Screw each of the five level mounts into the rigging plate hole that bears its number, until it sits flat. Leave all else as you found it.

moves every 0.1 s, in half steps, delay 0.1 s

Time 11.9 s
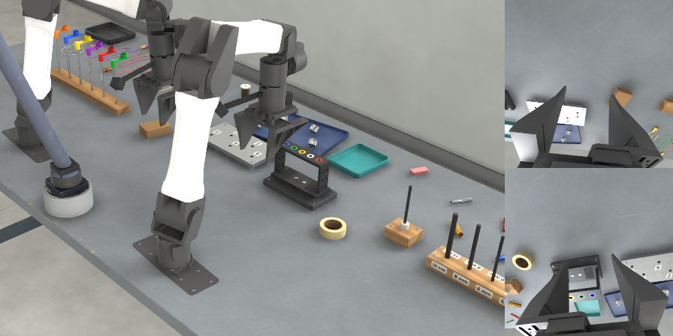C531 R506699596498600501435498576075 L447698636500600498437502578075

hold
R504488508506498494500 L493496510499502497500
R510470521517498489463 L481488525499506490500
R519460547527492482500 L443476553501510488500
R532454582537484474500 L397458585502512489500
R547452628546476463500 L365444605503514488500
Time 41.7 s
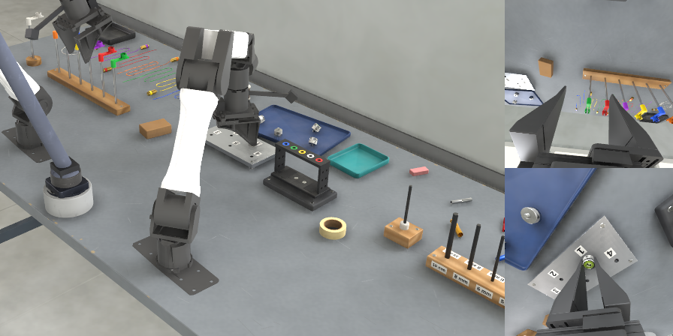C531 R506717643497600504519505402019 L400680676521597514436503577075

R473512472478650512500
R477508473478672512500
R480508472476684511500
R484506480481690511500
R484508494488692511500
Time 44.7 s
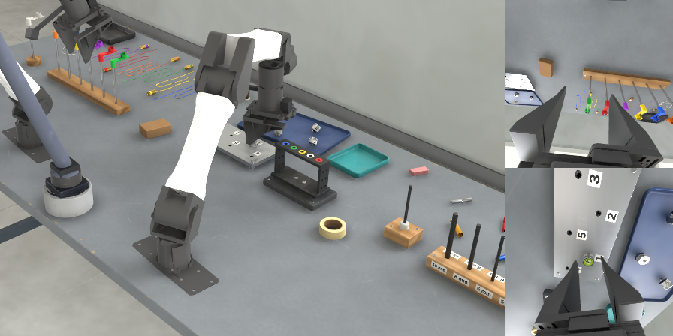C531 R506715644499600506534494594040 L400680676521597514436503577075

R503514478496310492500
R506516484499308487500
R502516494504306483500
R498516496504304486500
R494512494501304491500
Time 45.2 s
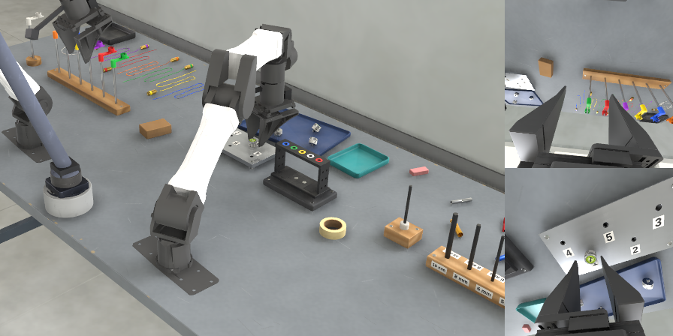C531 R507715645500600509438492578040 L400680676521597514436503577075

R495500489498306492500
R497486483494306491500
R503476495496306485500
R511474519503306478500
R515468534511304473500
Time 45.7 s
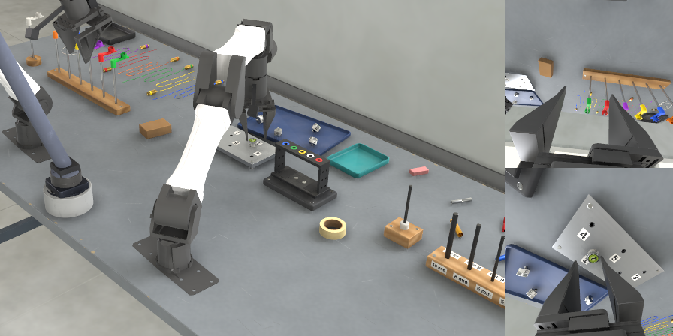C531 R506716644498600508401499483040 L400680676521597514436503577075

R515460546519304475500
R517458547523304477500
R516462544522304478500
R516472530518330481500
R515482510510376485500
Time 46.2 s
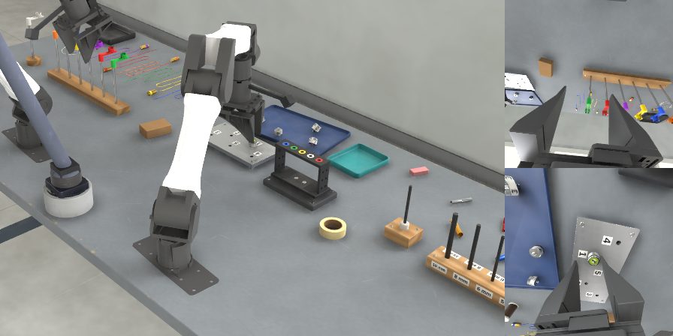C531 R506715643497600504467503406040 L400680676521597514436503577075

R514484500508422488500
hold
hold
hold
R517468511
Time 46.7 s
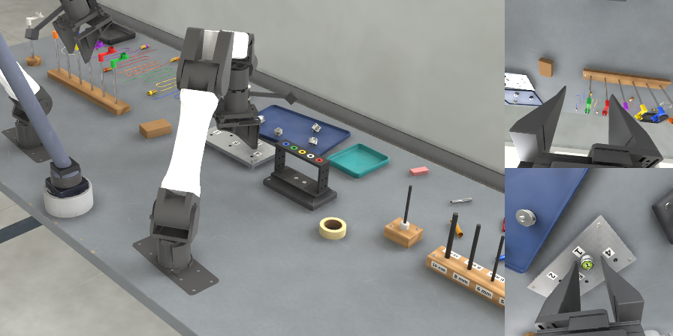C531 R506717642497600503517503402040 L400680676521597514436503577075

R516470508510496492477
R516470506509498494500
hold
hold
R504482498503524499495
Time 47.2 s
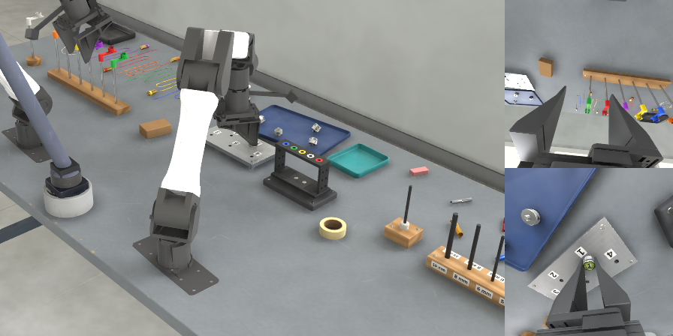C531 R506717643497600504519504402019 L400680676521597514436503577075

R486504481491566506500
R475512473483612511500
R475514473478650512500
R479512474478672512500
R482510473477684509500
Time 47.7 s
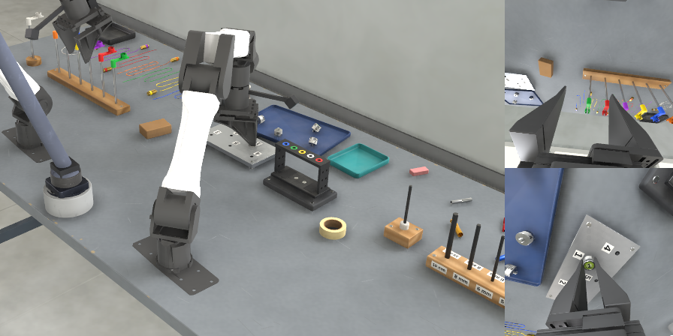C531 R505718643495600503477502403019 L400680676521597514436503577075

R483508482482688509500
R483510493488690511500
R485512504494692513500
R489514512498692513500
R494516516499694512500
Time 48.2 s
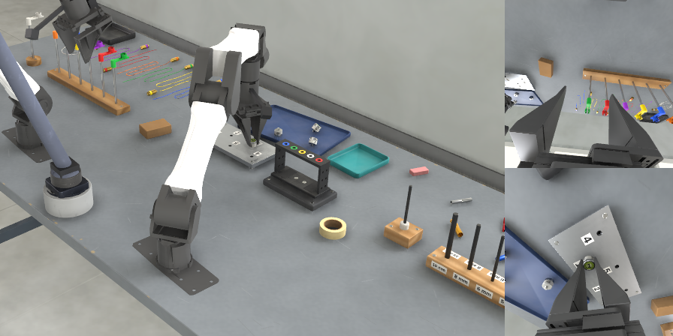C531 R505717643495600506405498468019 L400680676521597514436503577075

R499516512494694508500
R507504522497696508500
R518482538507696507500
R524472547512696508500
R528470548516698506500
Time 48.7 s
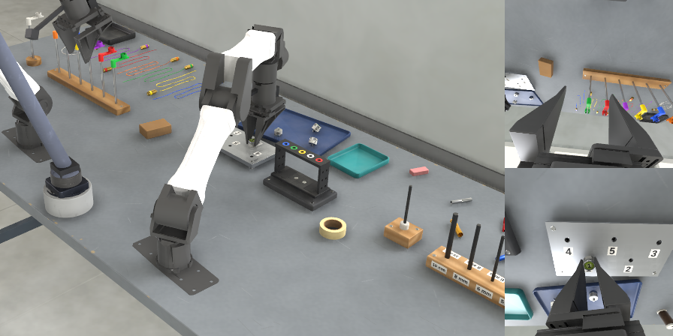C531 R505718643497600506426494567019 L400680676521597514436503577075

R532470546517698504500
R536468543517698499500
R539466543518698498500
R538466540517698497500
R531466533515674496500
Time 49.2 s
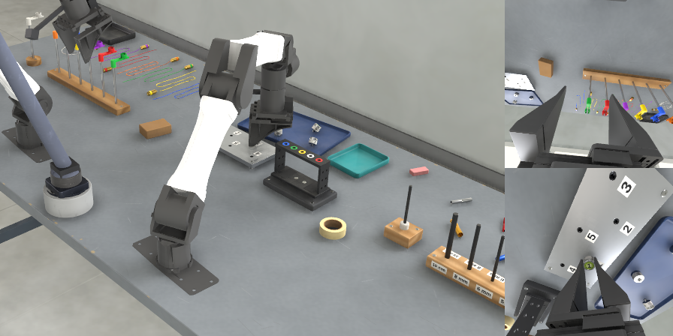C531 R505718643497600504522497597019 L400680676521597514436503577075

R518468519513626494500
R511472512512580493521
hold
R511480502
hold
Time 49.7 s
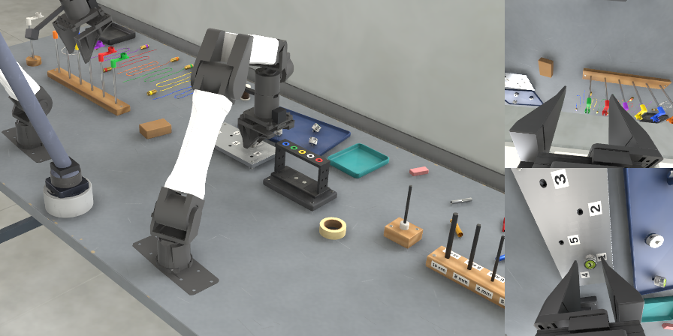C531 R506717643499600505575497567040 L400680676521597514436503577075

R502482501505482496500
R489494483498436503500
R483498474496390507500
R486498474496354507500
R487508472496332507500
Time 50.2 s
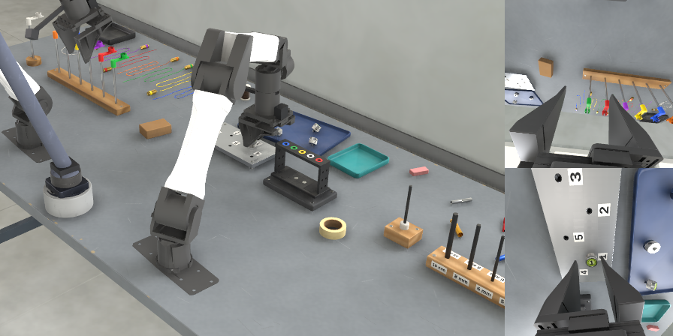C531 R505715643499600507558495581040 L400680676521597514436503577075

R485516466493318507500
R489516466492312502500
R502514479494308494500
R507514486498306489500
R501516488499304487500
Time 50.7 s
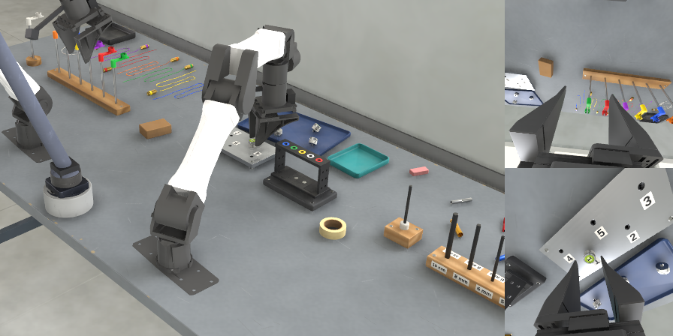C531 R507714645499600508466492594040 L400680676521597514436503577075

R494520484498304489500
R492520483497304491500
R496502488498306492500
R503476495501308491500
R511462512506306484500
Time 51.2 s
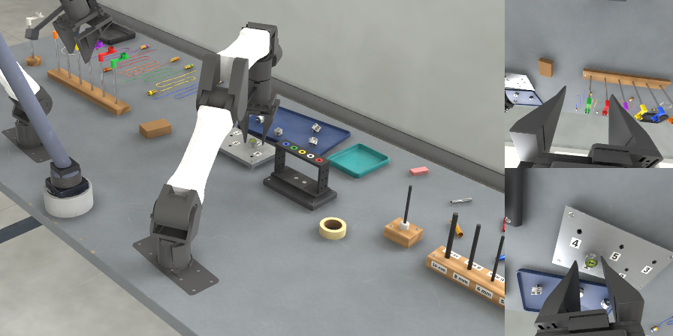C531 R506717643498600507401497515040 L400680676521597514436503577075

R517462533510306478500
R518462541515304474500
R517460550521304476500
R517464550523304477500
R516466544520304477500
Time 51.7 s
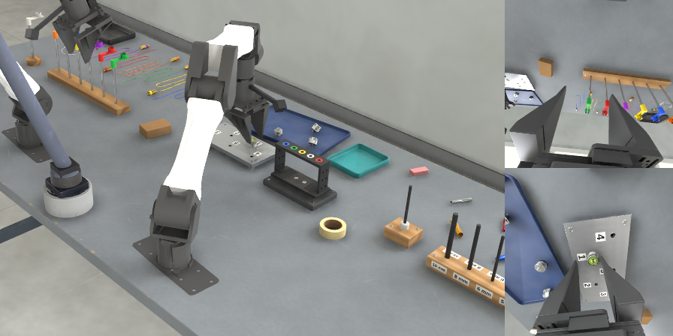C531 R506716643497600503439501421040 L400680676521597514436503577075

R514474529515330481500
R515482510510376485500
R514484500
R514482500508456491500
hold
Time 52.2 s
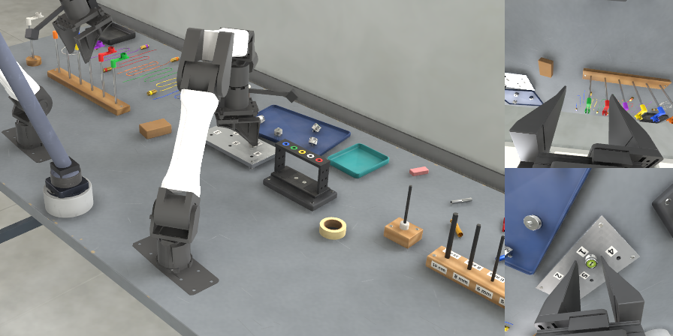C531 R506717643497600504513504401040 L400680676521597514436503577075

hold
hold
R515470510510496492476
hold
hold
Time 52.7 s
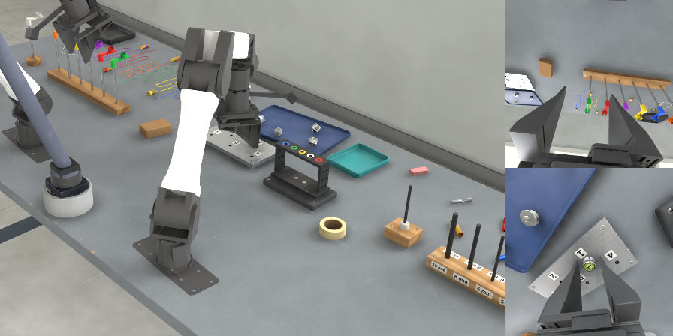C531 R507717643497600504519504402025 L400680676521597514436503577075

hold
R504480498504522498500
R487502479491566506496
R477510470483612511500
R477510470479650513500
R480508472478674512500
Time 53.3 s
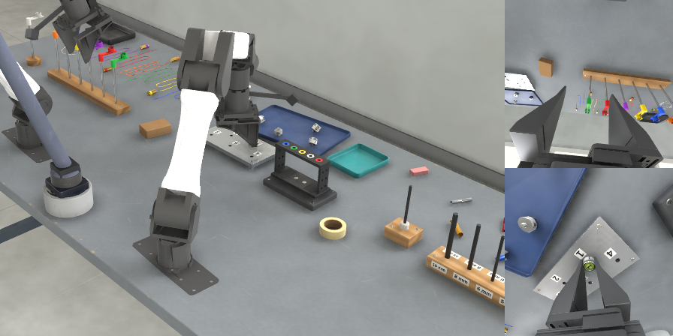C531 R506718642496600504503504400019 L400680676521597514436503577075

R482506473477684509500
R482506483482690509500
R482508498489692512500
R486512510497692512500
R488512521501692513500
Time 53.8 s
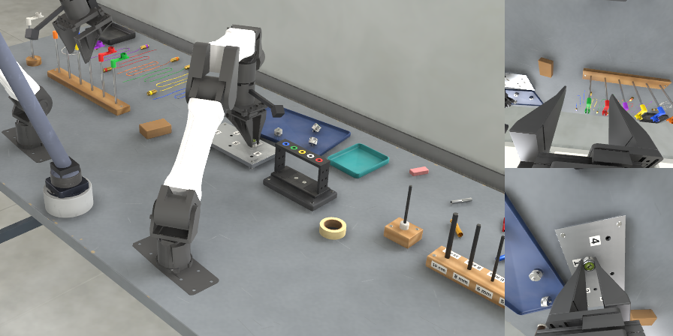C531 R506718643495600504419498441019 L400680676521597514436503577075

R494514523502694511500
R501514517497694508500
R509500523500694507500
R518478538507694507500
R523468544513696506500
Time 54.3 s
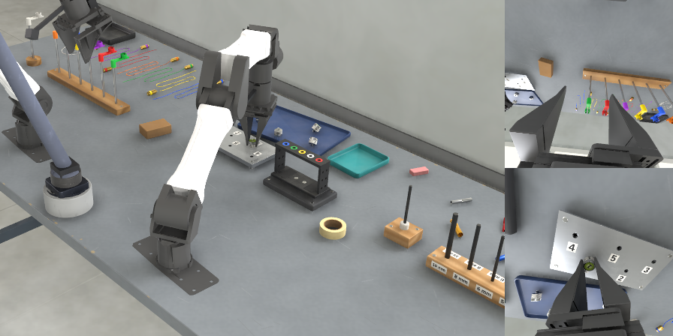C531 R505718643496600507409494541019 L400680676521597514436503577075

R528468545514696504500
R532468543515698503500
R537466542516698501500
R538466540517698499500
R537466534514698500500
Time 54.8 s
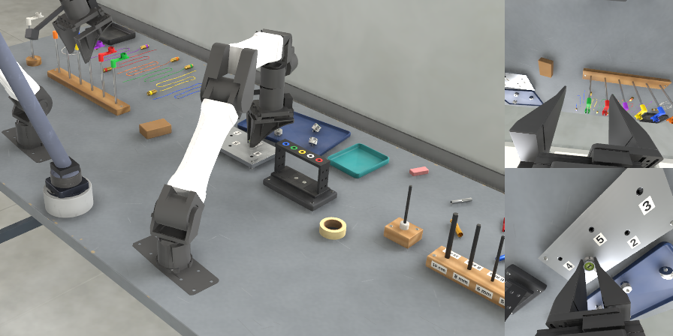C531 R505718643497600504491495599019 L400680676521597514436503577075

R530468527514672497500
R519472515509626497500
R511476505508580496521
hold
R511478502506524492500
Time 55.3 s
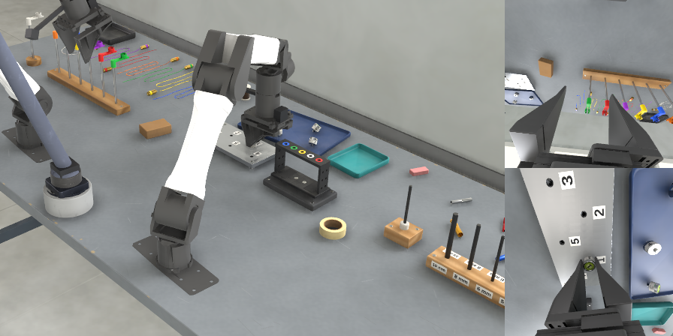C531 R506717644499600506570497571032 L400680676521597514436503577075

hold
R504482501506482494500
R489494483501436503500
R485500473498390506500
R486498474498352506500
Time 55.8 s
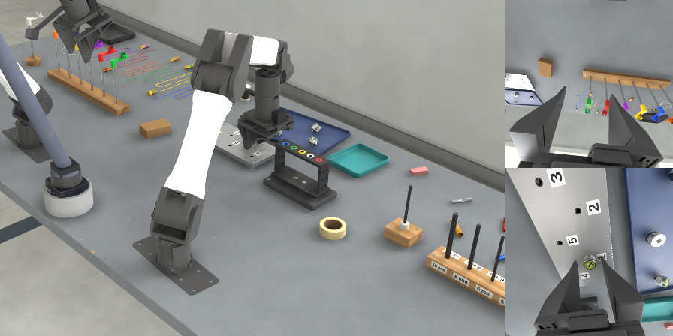C531 R506718643499600505573497569040 L400680676521597514436503577075

R488502478497330508500
R485510473496318507500
R487514472493312503500
R496516481497308493500
R504516491501306488500
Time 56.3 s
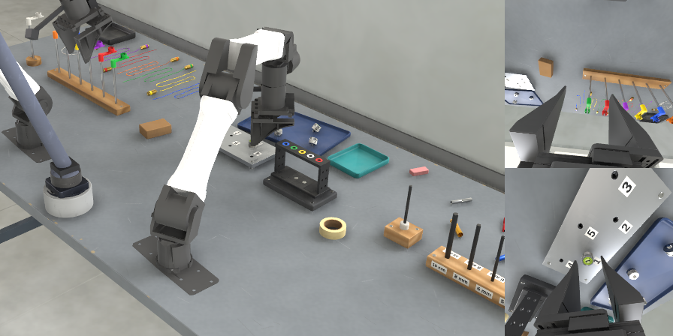C531 R506715644498600507496493600040 L400680676521597514436503577075

R503518495504306483500
R500516493503306485500
R494510487499306490500
R498494489498306492500
R499480487495306489500
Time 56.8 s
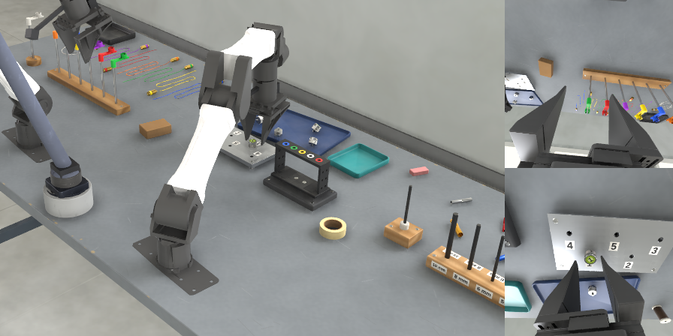C531 R506715645499599511411494545040 L400680676521597514436503577075

R503478499494306484500
R509482523501306477500
R513482535508304474500
R514472541515304474500
R517460547523304477500
